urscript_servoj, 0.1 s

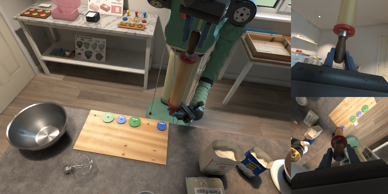R joints 137 16 -118 96 -45 79 77, 699 63 567, -1 -1 -100, -24 -97 1, 42. L joints -2 -2 -6 115 -66 33 -99, 698 62 203, 63 -55 54, -66 -75 0, 28. Torso joints 838. Camera 1188 84 824, -63 -20 -75, -37 93 5
servoj([2.3970, 0.2870, -2.0573, 1.6711, -0.7936, 1.3750, 1.3405]) # right
rq_move(158) # right
servoj([-0.0399, -0.0313, -0.1075, 2.0004, -1.1545, 0.5831, -1.7268]) # left
rq_move(190) # left
set_torso([0.838])

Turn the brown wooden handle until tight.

servoj([2.3169, 0.3214, -1.9521, 1.6713, -0.8763, 1.4408, 0.8956]) # right
servoj([-0.0392, -0.0332, -0.1070, 1.9998, -1.1530, 0.5842, -1.7286]) # left
rq_move(255) # left
